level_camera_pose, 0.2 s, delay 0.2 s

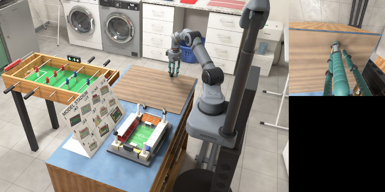R 230 1135 1811, 0 100 -1, 91 1 42, 43. Base. Camera 1173, 0 60 80, 100 -1 0
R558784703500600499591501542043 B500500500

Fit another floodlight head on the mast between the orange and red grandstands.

R558784703500600500591500542030
